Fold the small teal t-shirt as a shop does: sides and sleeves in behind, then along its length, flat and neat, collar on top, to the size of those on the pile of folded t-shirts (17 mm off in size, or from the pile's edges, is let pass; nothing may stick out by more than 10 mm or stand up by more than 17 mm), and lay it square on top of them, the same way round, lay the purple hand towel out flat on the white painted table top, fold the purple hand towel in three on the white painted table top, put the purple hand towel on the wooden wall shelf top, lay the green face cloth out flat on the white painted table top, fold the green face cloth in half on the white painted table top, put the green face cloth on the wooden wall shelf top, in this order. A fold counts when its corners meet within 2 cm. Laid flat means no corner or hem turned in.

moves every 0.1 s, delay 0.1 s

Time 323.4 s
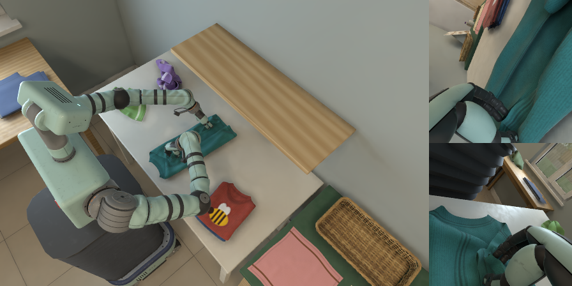C559 R450813414500600500407500537024t513521604i518557605m504558606e483763337 L489814458525595521430502571025t513480604i518442605m504442605e393757454

R518496488500504500500 L509494489500499499500t500498500i500501500m500502500
R523494485500506500500 L509491489499497499500t500493499i499504499m500503499
R524489486500509500500 L505486494497492499500t499500500i499500500m499500500
R522485489500511500500 L501482501496486498500t500501500m500499500
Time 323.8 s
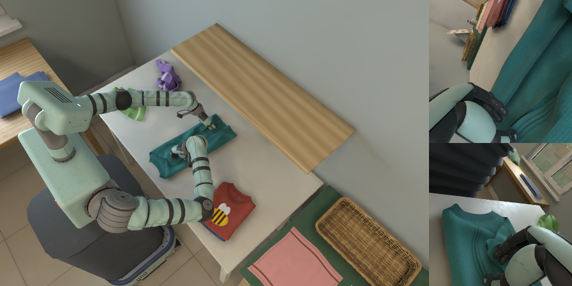C559 R460810408500600500411500546024t513521604i518557605m504558606e487761328 L493810455524595520426504567019t513476604i517445605m504444605e395755453

R518481493500513500500 L496478507495484498500i500498501
R514479495500513500500 L493476511494484498500
R510481497500510500500 L493478512495486499500
R506485499500507500500 L493483510496490499500
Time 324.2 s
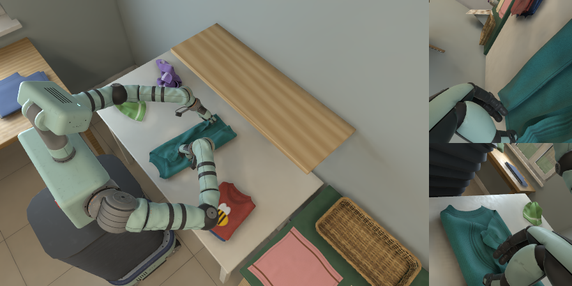C559 R467802406500600500421500561024t513521604i518557605m504558606e490756322 L491801459522596519412511547023t513478604i517443605m504443605e389753460

R503491500500504500500 L495490506
L498496502
L499498500500500500500
R499498499 L499498499
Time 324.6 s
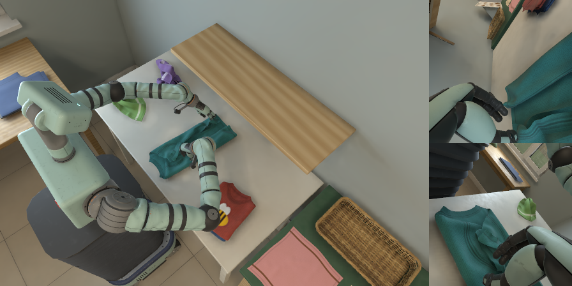C559 R468800406500600500423500564024t513521604i518557605m504558606e491755321 L490799461521596518410512543024t513478604i517443605m504443605e388753462

hold
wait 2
R493499502500502500500t500494500i500506500m500505500
R487499504500504500500t500489500i500511500m500511500
R482501505500506499500t500484500i500516500m500516500
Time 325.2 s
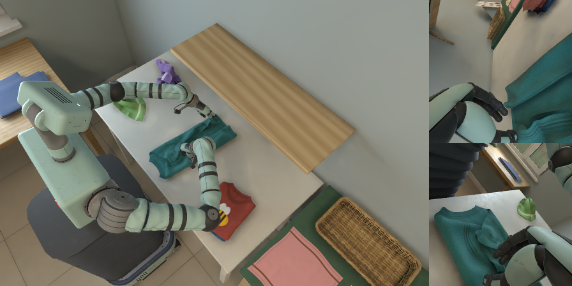C559 R466800407500600500424500565029t512518604i518560606m504560606e491756321 L490799461521596518411512543024t513478604i517443605m504443605e388753462

R476502505500508500500t500482500i500518500m500518500
R474504505500509500500t500482500i500518500m500518500
R474506506500509500500t500484499m500515500
R474507505500509500500i500508498m500509499
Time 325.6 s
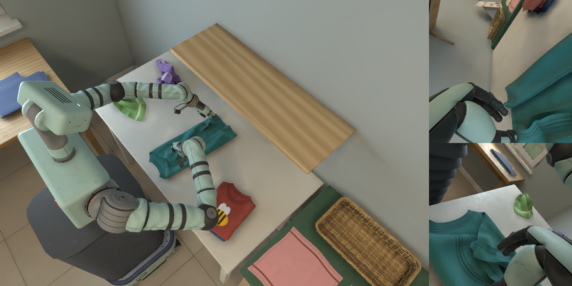C559 R456802409500600500433501574073t512497605i518583606m503582606e489759323 L490799461521596518411512543024t513478604i517443605m504443605e388753462

R474508503501509500500e489516504
R475509502501509500500e488518503
R477510501500509500500m500501500
R482509501500508500500
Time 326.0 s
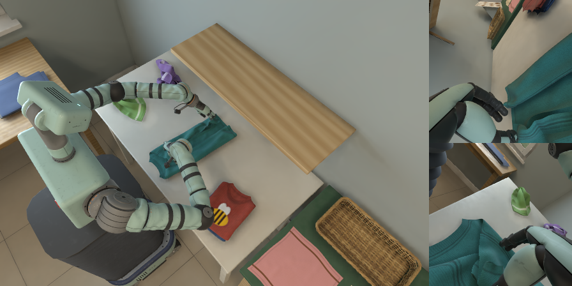C559 R445807411500600500444500583081t512490604i518585606m503588605e484766325 L490799461521596518411512543024t513478604i517443605m504443605e388753462

R488507500500505500500
R493503500500503500500
hold
R499499499
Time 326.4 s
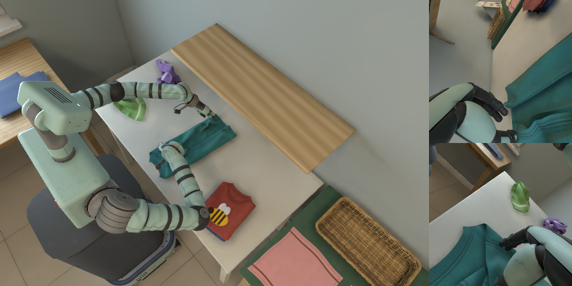C559 R441810411500600500450500587081t512490604i518585606m503589605e482769325 L490799461521596518411512543024t513478604i517443605m504443605e388753462

R500499499
hold
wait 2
R499508499501499499500
R500515499
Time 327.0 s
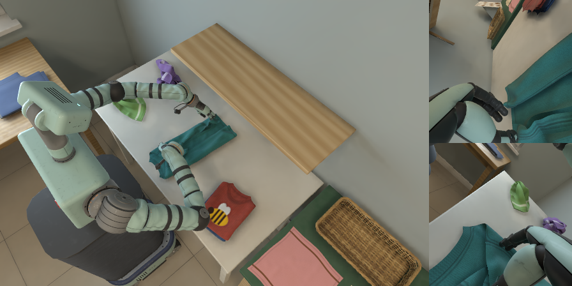C559 R441812411500600500449500586081t512490604i518585606m503589605e481769324 L490799461521596518411512543024t513478604i517443605m504443605e388753462

R500510499
hold
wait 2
R499499499
R499500499
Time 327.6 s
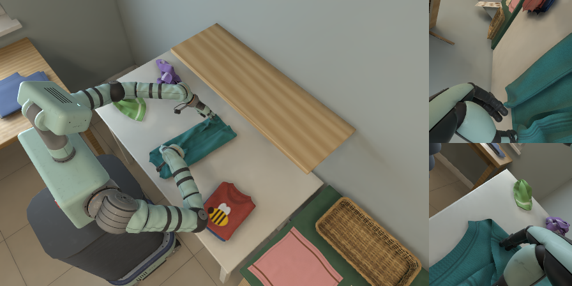C559 R441814411501600500449500586081t512490604i518585606m503589605e480771324 L490799461521596518411512543024t513478604i517443605m504443605e388753462

R499501500
R499501500
R499501499
R499501499
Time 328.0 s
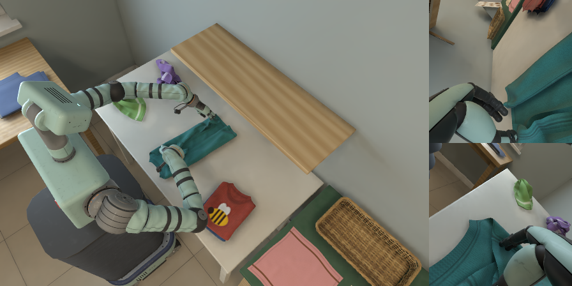C559 R441816411501600500449500586081t512490604i518585606m503589605e480771324 L490799461521596518411512543024t513478604i517443605m504443605e388753462

R499501500
R499501500i500504499
R499501499i500505498
R500501499
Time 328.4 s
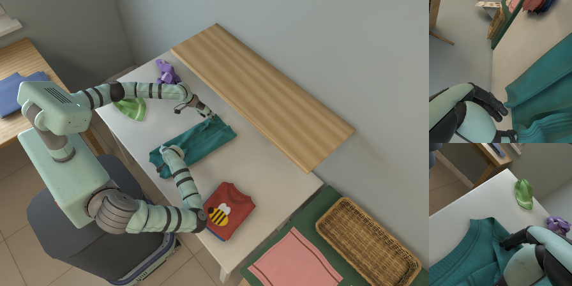C559 R441816411501600501449500586081t512490603i518586605m503589605e480772323 L490799461521596518411512543024t513478604i517443605m504443605e388753462

Ri500504498
Rt501500500m500499500
Ri500505498
hold
Ri501505498
Rt500501500i501505498m500499501
hold
R498501498
R496501495499499500500
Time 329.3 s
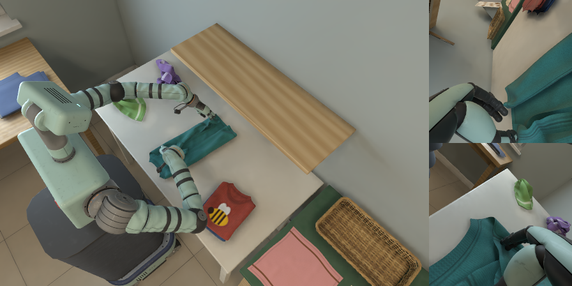C559 R441816411501600501449499586081t513490603i518589604m503589605e479772323 L490799461521596518411512543024t513478604i517443605m504443605e388753462

R494501491
R492501488499498500500
R490501485499497500500t501500500m501497501
R490501484499497500500i500502499
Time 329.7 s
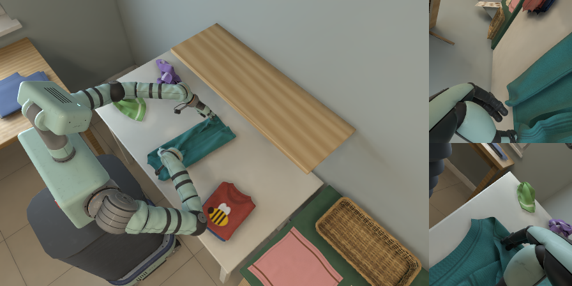C559 R438816407500600501447499585081t512491603i518589604m503590605e480772320 L490799461521596518411512543024t513478604i517443605m504443605e388753462

R490501484499497500500
R490501484i500501500
R490501484499498500500t501500499i500501499m501497500
R489501484498497500500t501501499m501496500
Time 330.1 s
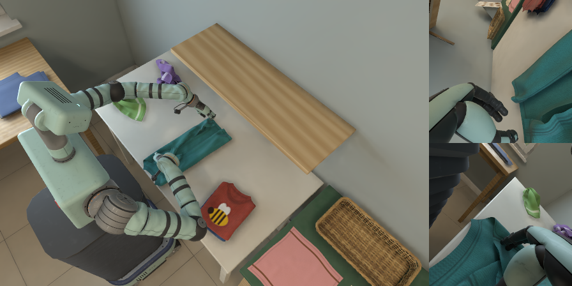C559 R434816400500600501444499583081t513491603i518589604m503589605e479773316 L490799461521596518411512543024t513478604i517443605m504443605e388753462

R489501484498497500500i500499500
R490501485499497500500t501503501
R492501487499497500500t501503501i500499501
R493501489m501498501
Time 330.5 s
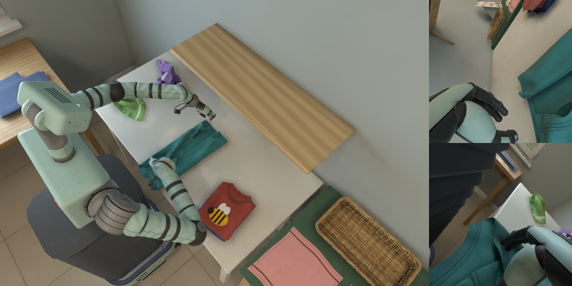C559 R430816394500600501440499580081t513493603i518589604m503588605e479773312 L490799461521596518411512543024t513478604i517443605m504443605e388753462

R495501492
hold
Rt501501500
Ri500499500
Rm502498501
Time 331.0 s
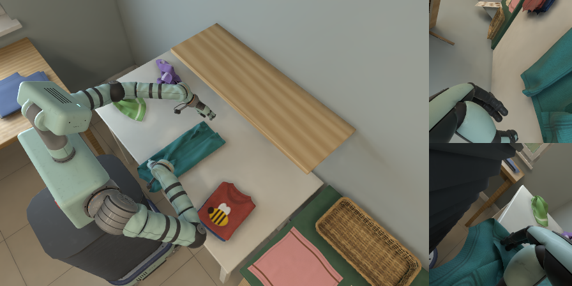C559 R429816393499600501440499580081t513495603i518588605m503589605e479773311 L490799461521596518411512543024t513478604i517443605m504443605e388753462

hold
hold
Rt501500500
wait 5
Ri500499500
Ri499498500
Ri499497500m501497501
Ri500496501
Ri500496501
Ri500495502m500498501
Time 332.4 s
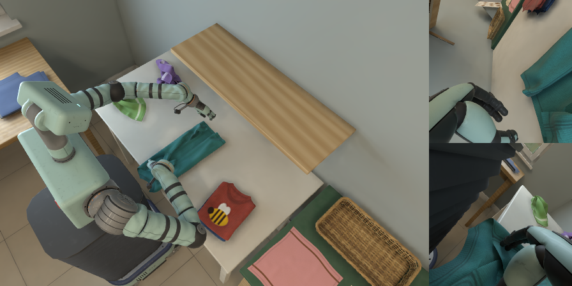C559 R429816393499600501440499580080t513494603i517584605m504588605e479773311 L490799461521596518411512543024t513478604i517443605m504443605e388753462

Ri500495502
Ri500494501
hold
hold
hold
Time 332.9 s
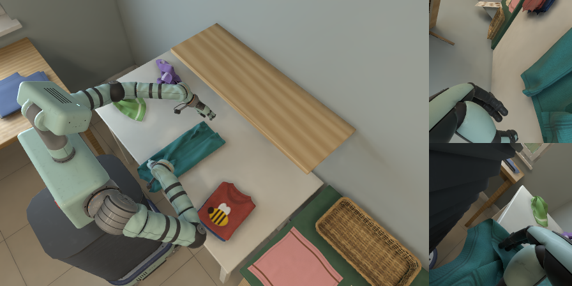C559 R429816393499600501440499580077t514494603i517580606m503588606e479773311 L490799461521596518411512543024t513478604i517443605m504443605e388753462

Ri500497501
Ri500496501m501499500
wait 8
Rt500501500i501496501m501500500
hold
hold
Rm500500501
R499502499499499499500i500497500
hold
Rt499500500i500498500m500501500
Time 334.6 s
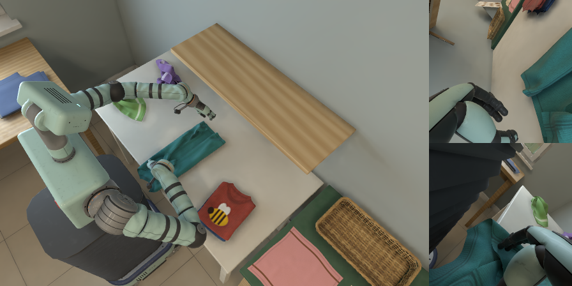C559 R429816393499600501439499580076t514495603i517579606m503588606e479773311 L490799461521596518411512543024t513478604i517443605m504443605e388753462

R500502498
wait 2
Ri500497501
hold
Ri500496501
Rm500500499
Ri500497500
Rt501500500
Ri501498500
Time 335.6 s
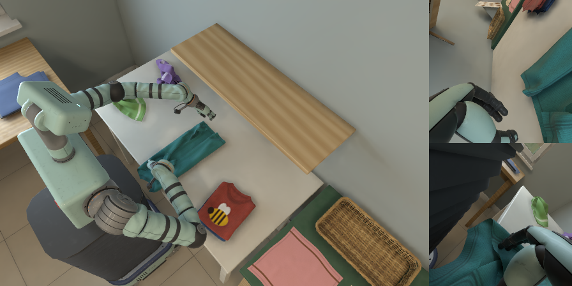C559 R429816393499600501439499580077t513495603i517580606m503589605e479773311 L490799461521596518411512543024t513478604i517443605m504443605e388753462

hold
Rm500500501
hold
Ri500497501
Ri500496501
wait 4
Ri501497500
R499499500500500500500t500504501i501495501m501497501
R499499499499500500500t500500501i501499500m501501501
R499499498498500499500
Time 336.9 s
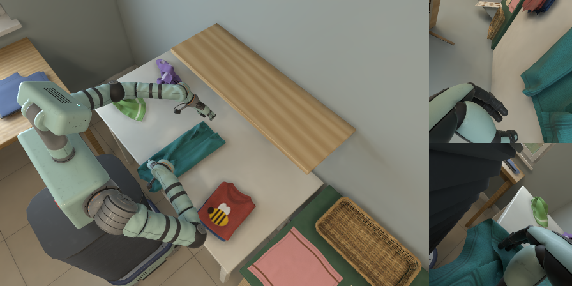C559 R429816393499600501439499580074t513496603i518578607m504587606e479773311 L490799461521596518411512543024t513478604i517443605m504443605e388753462

R499496499t500499500
R499492499t500497500i500501500m500502500
R499487499t499495499i500504499m500501499
R500484500i500508498
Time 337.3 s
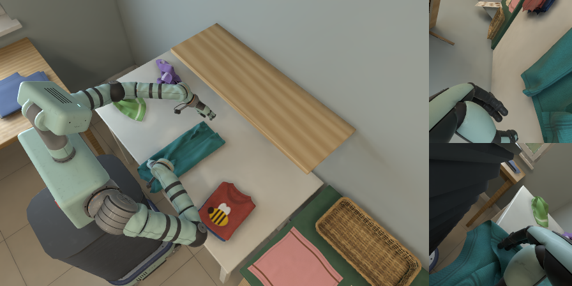C559 R429814392500600499439500580079t513494604i518580606m504590606e480771312 L490799461521596518411512543024t513478604i517443605m504443605e388753462

R500489500i500508498m499500499
Rt500498500i500506499
hold
hold
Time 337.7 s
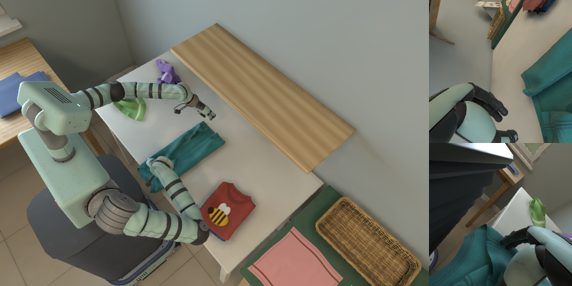C559 R429810392500600499439500580081t513489603i518589604m503590605e481770313 L490799461521596518411512543024t513478604i517443605m504443605e388753462

hold
R498496503t500503501i499497501m500496500
R498492507t500509501i499492501m500490500
R498490512501501500500t500511501i500488501m500487500
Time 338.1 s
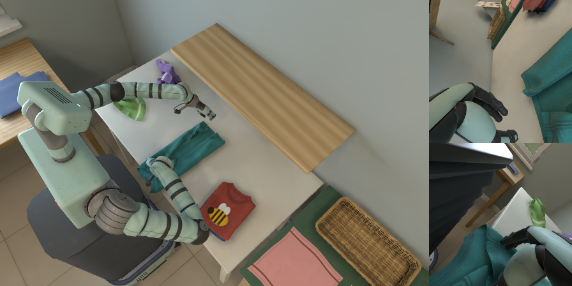C559 R429810393500600499439500580081t513490604i518587605m503588605e482770315 L490799461521596518411512543024t513478604i517443605m504443605e388753462

R497489515t500512500i500489500m500487500
R497491517500501500500t500512500i500490499m500488500
R497494518t500512500i500490500m500488500
R497497519501501500500t500513500i500488500m500488500
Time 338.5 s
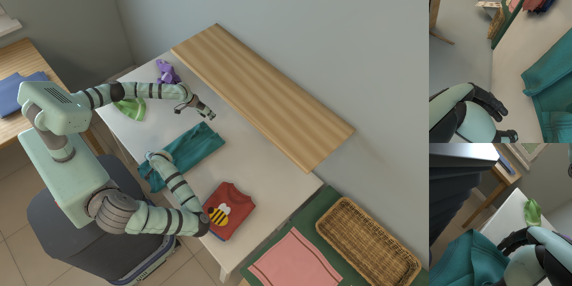C559 R428806401500600500441500580054t513505604i518573605m503572605e482769323 L490799461521596518411512543024t513478604i517443605m504443605e388753462

R497498520501502500500t500512500i500488500m500488500
R497499520t500510500i500493500m500495500
R496500518500502500500t500503500i500495500m500495500
R497500514t500503500i500497500
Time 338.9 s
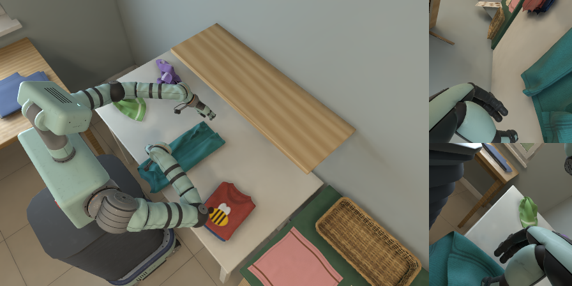C559 R427806409500600500442500582029t513519605i518561605m503560605e480769331 L490799461521596518411512543024t513478604i517443605m504443605e388753462

R498501510t500503499i500497499m500498499
R499500505501501499500t501513497i500491498m500496499
Rt500502500i500498500m500499500
Rt500508498i500495499m500497500
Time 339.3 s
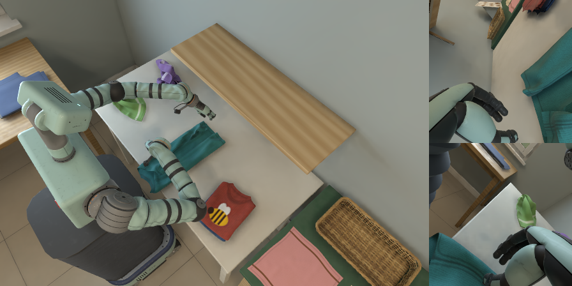C559 R426807413500600500444500583017t513525603i518554604m503556604e479770333 L490799461521596518411512543024t513478604i517443605m504443605e388753462

Rt499495501i500504501m500502501
R499499499
hold
Rt500497501
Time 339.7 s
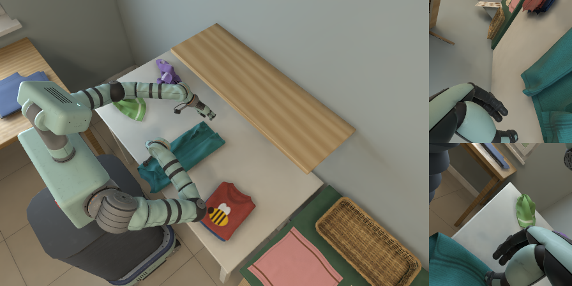C559 R426807413500600500444500583023t512522604i518557605m503558605e479770333 L490799461521596518411512543024t513478604i517443605m504443605e388753462

hold
hold
R506496498500503500500 L496499499499497501500
R515494496500506500500 L493500498498493501500
R523492495500509500500 L490501497496489502500
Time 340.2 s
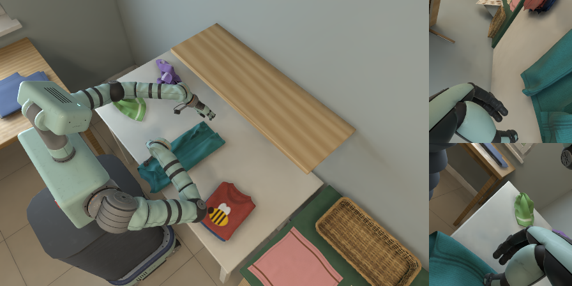C559 R430806413500600500448500585024t512521605i518557605m503558605e480769331 L489800460520597517408512538024t513478604i517443605m504443605e387753462

R530490494500512500500e508495483 L488501496495487503500
R534489494500514500500e508494481 L488502496494485504500
R536490495500514500500e508492483 L487504496494484504500
R536491496500515500500 L487504496494484504500
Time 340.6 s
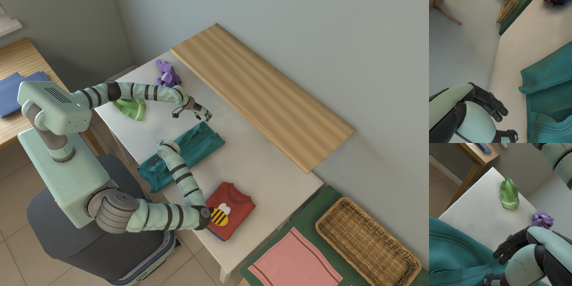C559 R444802411500600500465500594024t512521605i518557605m503558605e484766323 L483801459511599512402509516024t513478604i517443605m504443605e383755464

R536493497499515500500 L488504496494484504500
R536494498499515500500 L489504496494484504500
R536494499500515499500 L490504495494485504500
R536496500500514499500 L491505494495485503500
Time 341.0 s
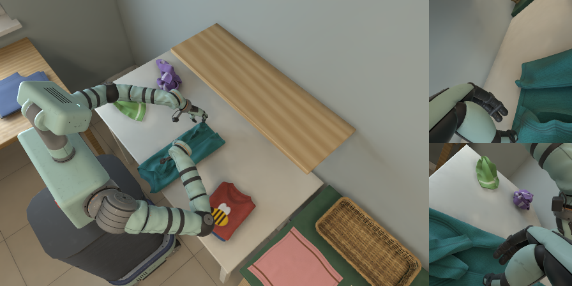C559 R461799410499600500488500599024t512521605i518557605m503558605e487763318 L478804457503600505400504491024t513478604i517443605m504443605e380757463

R536497500500514500500 L491505494495485503500
R536498501500515500500 L491505494497487502500
R536499502500516499500 L491505493499489501500
R536499504500516499500 L492505493500490500500
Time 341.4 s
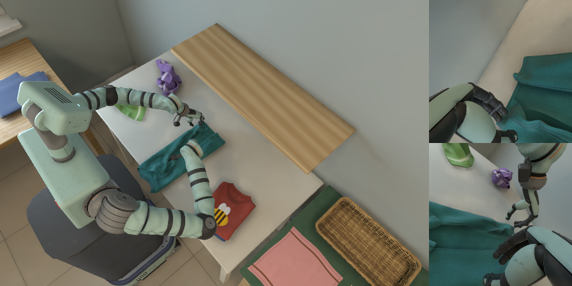C559 R477799411499600500511501599024t512521605i518557605m503558605e488761315 L475807454500600500404500471024t513478604i517443605m504443605e379761462

R536500505500516499500 L492506494500490500500
R536501507500516499500 L493508495500490500500
R535501508500516499500 L495509495500491500500
R534503510500515499500 L497512494
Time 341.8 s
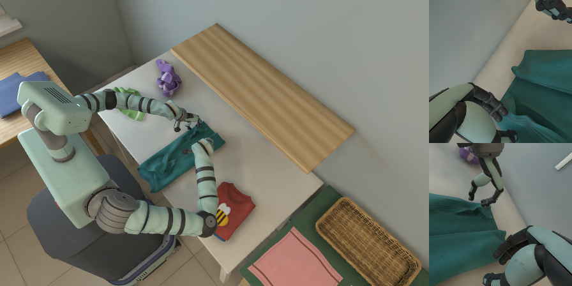C559 R494800414499600499534501594024t512521605i518557605m503558605e488760318 L472811452500600500410500457024t513478604i517443605m504443605e378765459

R532506513500514499500 L501513492500498500500
R526508519501512499500 L507508488
R519508523501510499500 L511501486
R510507521500507499500 L510492492
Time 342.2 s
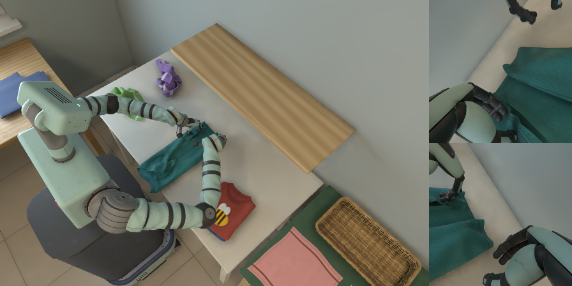C559 R506804422499600500551501586024t512521605i518557605m503558605e487760328 L475815447500600500411500455024t513478604i517443605m504443605e381767455

R503505516500505499500 L508485499
R500502509 L504488501
hold
hold
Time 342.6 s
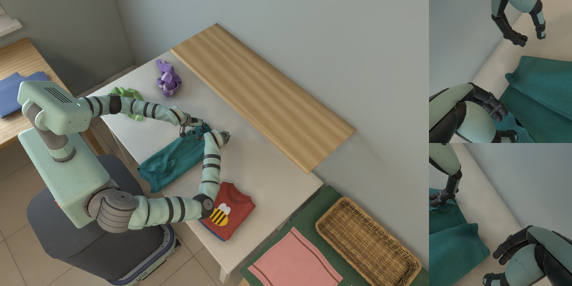C559 R507806426499600499555501583024t512521605i518557605m503558605e486761333 L478811447500600500411500455024t513478604i517443605m504443605e384766455

hold
L499498500
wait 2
L499498501
hold
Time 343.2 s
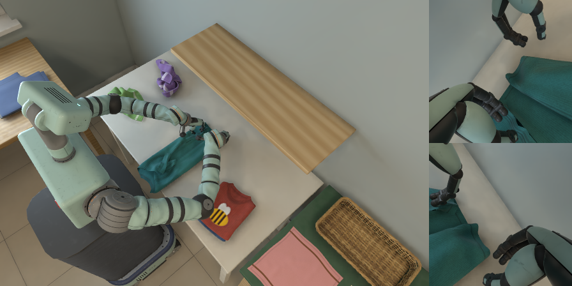C559 R507806426499600500555501583024t512521605i518557605m503558605e485761333 L478811448500600500411500455024t513478604i517443605m504443605e384766455

hold
hold
R498500505500501499500 L500496506
R497503510500502499500 L502493513
R496506514500503500500 L504494520
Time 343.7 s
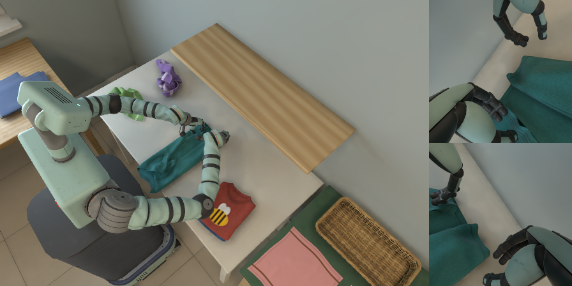C559 R507806428500600500556500583024t512521605i518557605m503558605e485761335 L478810450500600500410500455024t513478604i517443605m504443605e384764456

R496508516501503500500 L506497524501501500500
R496508513 L506501521
R496507508 L504503514
L502502507
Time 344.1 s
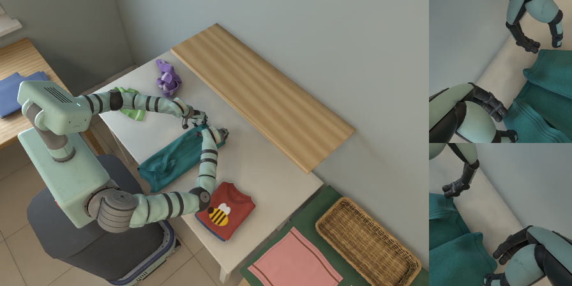C559 R506810434500600500559500581024t512521605i518557605m503558605e482762341 L481810459500600500410500456024t513478604i517443605m504443605e386762457

L500500501
hold
hold
R499499500
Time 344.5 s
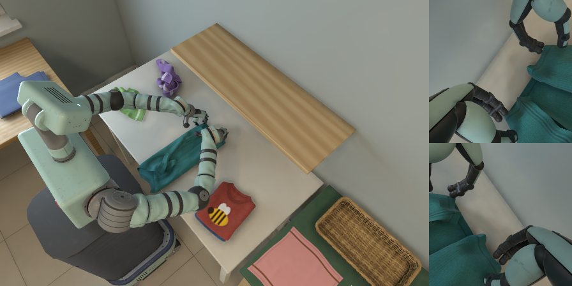C559 R506811434500600500558500581024t512521605i518557605m503558605e481762341 L481811460500600501410500456024t513478604i517443605m504443605e386762457

hold
hold
hold
L499498498
Le503497501
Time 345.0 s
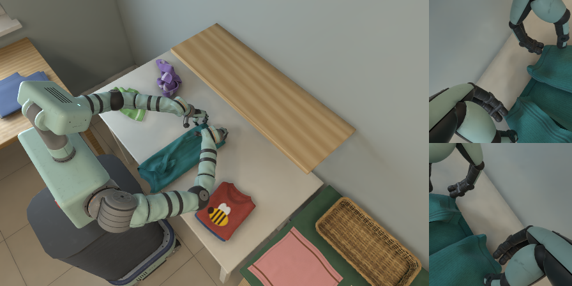C559 R506811435500600500558500581024t512521605i518557605m503558605e481763342 L481811460500600501410500456024t513478604i517443605m504443605e386762457

hold
hold
R500501499500497500500 L501502498500502500500
R500504499500494500500 L503505496500505500500
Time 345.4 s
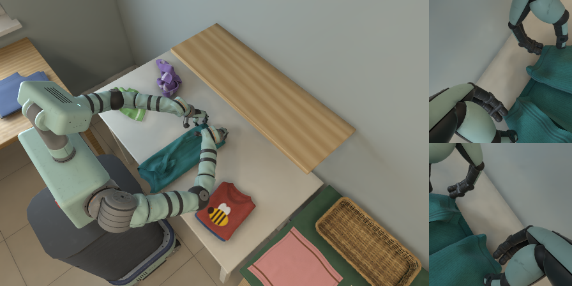C559 R506811435500600500558500582024t512521605i518557605m503558605e481763342 L481811460500600501410500456024t513478604i517443605m504443605e386761457

R499506498500493499500 L504506494500506500500
R499506498500494500500 L503505495499506500500
R499503499500496500500 L501502497
hold
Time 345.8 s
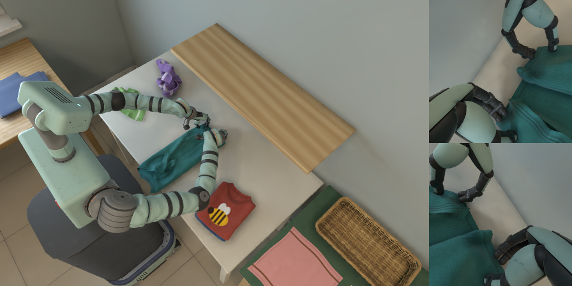C559 R506815434500600500550500587024t512521605i518557605m503558605e482763341 L483815458500600500407500464024t513478604i517443605m504443605e388761456

hold
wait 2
R499499499 L499499499500501500500
R499500499 L499501499
R499501499 L499502500
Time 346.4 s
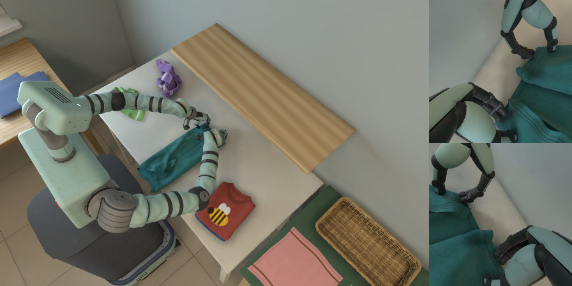C559 R506815434500600500549500587024t512521605i518557605m503558605e481763341 L483815458500600500406500465024t513478604i517443605m504443605e388761456

R499502500 L499502499
R499501500 L499501499
R499501499 L499501499
L499502499
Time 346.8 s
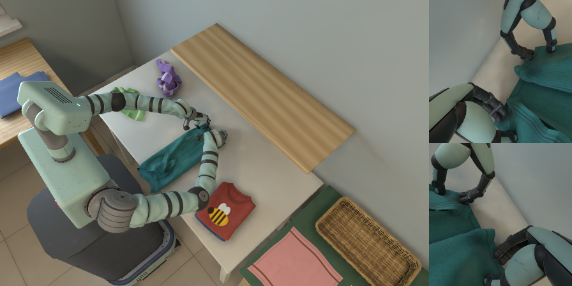C559 R506816434501600500549500587024t512521605i518557605m503558605e481763341 L483816458500600500406500465023t513478604i517443605m504443605e388762455

Lt500501501i501499500
R500501500
R500502500
hold
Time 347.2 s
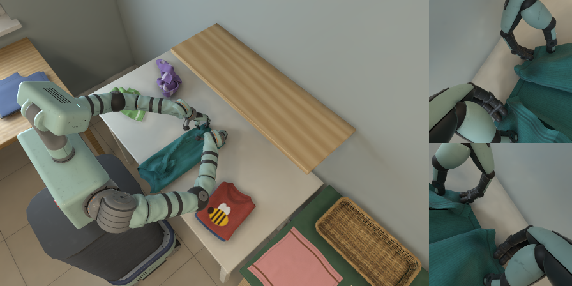C559 R506816434501600500549499587023t512521605i517557605m503557605e481763341 L483816458500600500406500465024t513479605i518442605m504443605e388762455

hold
Ri501501501
Lt500501500
Ri501502501
hold
Rt501499500i500502500 Lm499499500
R498502498t500505500i500495500m500495500 Lt500495500i500504500m500505500
L497502499t500494500
R498502497t500505500 L496501498i500504500m500505500
